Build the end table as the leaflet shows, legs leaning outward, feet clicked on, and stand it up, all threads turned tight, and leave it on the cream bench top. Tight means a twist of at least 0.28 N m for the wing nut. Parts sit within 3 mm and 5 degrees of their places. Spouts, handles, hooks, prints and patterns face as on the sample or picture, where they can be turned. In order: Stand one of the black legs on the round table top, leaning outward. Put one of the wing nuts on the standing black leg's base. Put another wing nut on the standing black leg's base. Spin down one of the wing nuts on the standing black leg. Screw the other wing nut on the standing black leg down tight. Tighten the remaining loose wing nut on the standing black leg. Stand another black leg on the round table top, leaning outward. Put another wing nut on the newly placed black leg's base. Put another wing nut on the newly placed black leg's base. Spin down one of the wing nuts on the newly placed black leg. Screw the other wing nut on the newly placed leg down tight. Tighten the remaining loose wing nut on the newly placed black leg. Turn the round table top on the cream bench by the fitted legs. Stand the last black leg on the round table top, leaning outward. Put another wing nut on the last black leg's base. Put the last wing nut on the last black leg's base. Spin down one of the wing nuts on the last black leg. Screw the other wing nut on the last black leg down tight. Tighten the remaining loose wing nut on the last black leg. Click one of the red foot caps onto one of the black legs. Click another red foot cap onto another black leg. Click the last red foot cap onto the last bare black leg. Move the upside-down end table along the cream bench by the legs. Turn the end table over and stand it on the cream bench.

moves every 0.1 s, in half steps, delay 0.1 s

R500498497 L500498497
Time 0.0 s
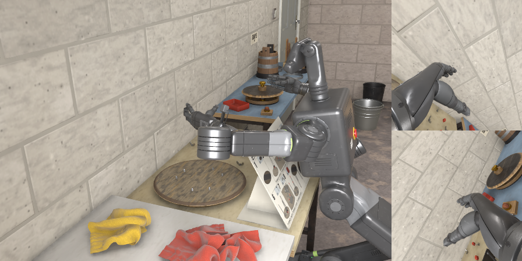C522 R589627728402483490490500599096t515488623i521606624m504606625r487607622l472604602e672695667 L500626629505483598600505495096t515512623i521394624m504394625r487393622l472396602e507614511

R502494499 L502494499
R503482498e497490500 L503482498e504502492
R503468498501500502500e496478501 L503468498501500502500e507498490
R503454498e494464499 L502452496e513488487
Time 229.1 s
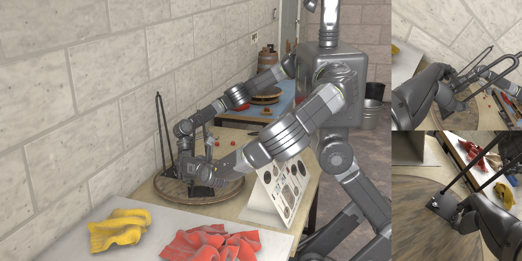C522 R487694594500600500500500400008t514530624i515564626m507544574r490541566l478539559e540626666 L493651565523523594597496477080t515501624i521406625m504406626r487405622l473405607e549594469

R502498499500542500500
R502498499501544502500
R502498499501542502500
R502498501500542500500
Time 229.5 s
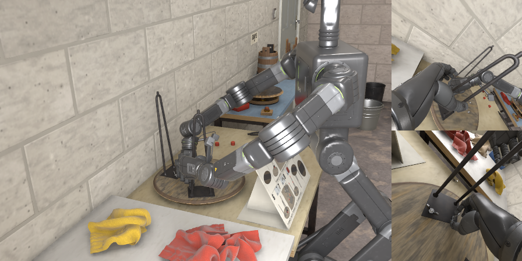C522 R487694594500600501476501403009t514530625i516563625m507544574r490541566l478539559e543627671 L493651565523523594597496477080t515501624i521406625m504406626r487405622l473405607e548594469

R502498499498542501500
R502498499498544501500t502501500i499499500
R502498499500544500500
R502498499500544500500e510508506
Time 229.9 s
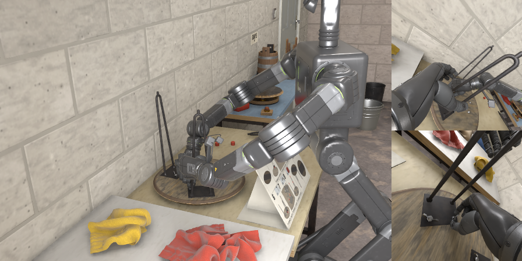C522 R487694594500600501447500415009t513529625i515563626m507544574r490541566l478539559e545628674 L493651565523523594597496477080t515501624i521406625m504406626r487405622l473405607e548594469

R501498498500542500500t503502499
R499498498500542500500t504503499
R499500498500544500500
R499498498498544501500
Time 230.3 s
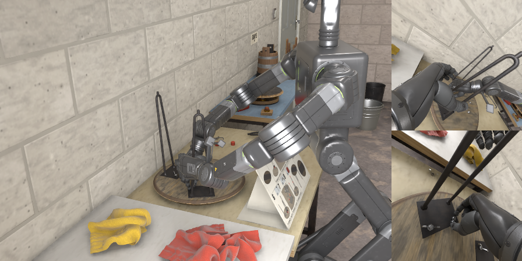C522 R487694593500600501429501430010t513528624i515562626m507544574r490541566l478539559e548631674 L493651565523523594597496477080t515501624i521406625m504406626r487405622l473405607e548594469

R499498498498544501500t505505499i499501499
R499498498500544500500t506505499
R498498499500544500500t507506500i499502500
R498498499501544502500t506505499i499501500
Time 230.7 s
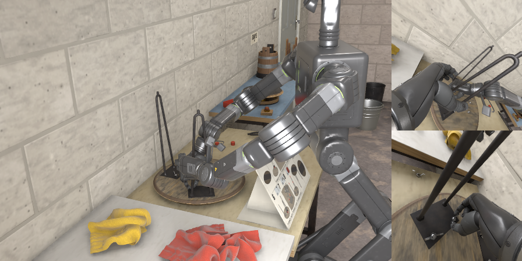C522 R487694593500600500412500453010t511528624i515562625m507544574r490541566l478539559e551636671 L493651565523523594597496477080t515501624i521406625m504406626r487405622l473405607e548594469

R498496499501544502500t506510498i501495499m500500498r500500499l500500499
R498498501500544500500t506517496i502489497m500500497r500500497l501500497
R497498503500544500500t508518495i502487496m500500497e503516472
R497498505500542500500t509516496i501490496m500500497r500500497l501501497
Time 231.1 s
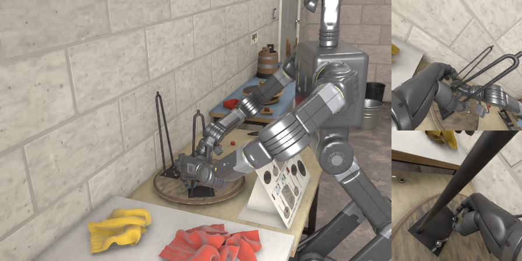C522 R486694593500600500402500482004t506532623i517558624m507544571r490541563l479539557e553641666 L493651565523523594597496477080t515501624i521406625m504406626r487405622l473405607e548594469

R497496505501536502500t509511498i500493498m500500497r500500497
R500496506500528500500t509506500i499497499m500500497l500500498
R502496506500518500500t510504500i499498499m500500497r499500497l500500498
Rt510502501i499500500m500500497l500500498
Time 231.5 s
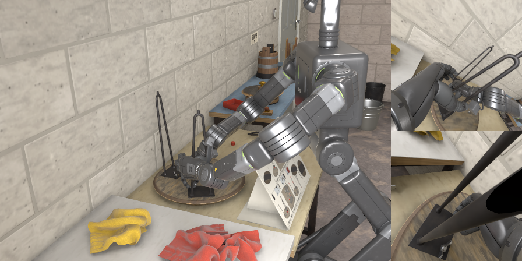C522 R486694593500600499400500496003t505533623i518558624m507544568r490541560l479540554e554643662 L493651564523523594597496477080t515501624i521406625m504406626r487405622l473405607e548594469

Rt510501501i498501500r500501498l500501499
Ri498502501r500501500
Rt510500501m500500502r500500502l500500502
R502498506502494499500i498503500m500500503r500500503
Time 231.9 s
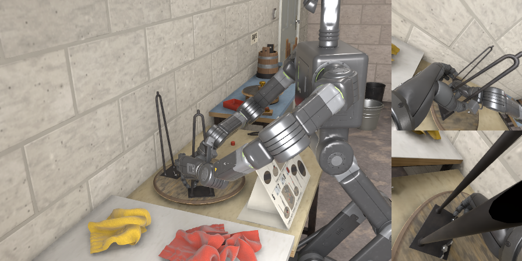C522 R486694593500600499400500497004t505533623i517559625m507544567r490541560l478540554e554643662 L493651564523523594597496477080t515501624i521406625m504406626r487405622l473405607e548594469

R502498506502482499500i498503500m500500504r500500503l501499503
R502496508502466499500t510499501
R504496507500454500500m500500502r500500502l500499502
R505488509500446500500m500500502
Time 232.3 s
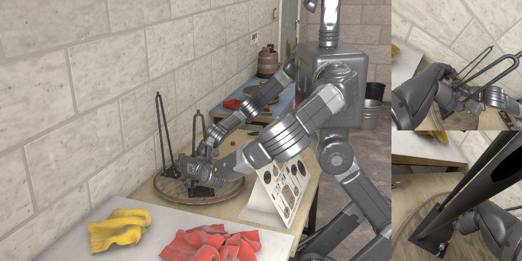C522 R487694593500600500403500474005t510533623i516560625m507544571r490541563l479539557e553641666 L493651564523523594597496477080t515501624i521406625m504406626r487405622l473405607e548594469

R505474509501444502500l500500501
R499462527507460502500r500499501e481458545
R490458561518492505500e486462539
R480464595529520507500t501499500i500499500m499500502r500500502l500500502
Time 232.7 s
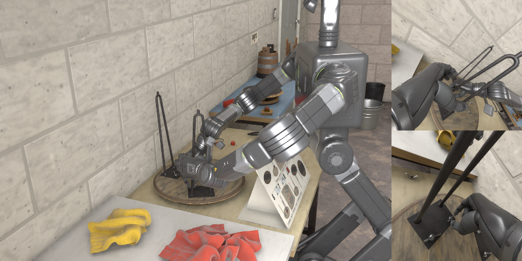C522 R485688601498600507410501457007t515532624i515562625m507544572r490540564l478539558e550634674 L493651565523523594597496477080t515501624i521406625m504406626r487405622l473405607e548594469

R479474605531534508500r500500502
R478480608534538509500i500501500
R476484610534538509500m500500501
R478490601534534509500
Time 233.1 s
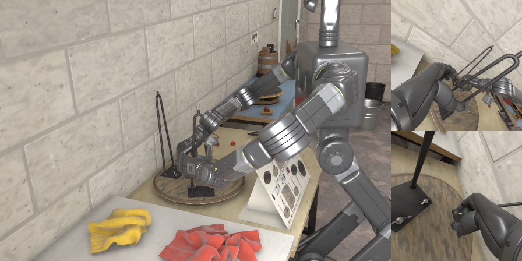C522 R481684622496596529402502481008t515531624i516563625m506544574r490540566l478539560e551632678 L493651565523523594597496477080t515501624i521406625m504406626r487405622l473405607e548594469

R480500593529532509500e493490506
R485514566522522506500
R491526542514514505500
R497526518
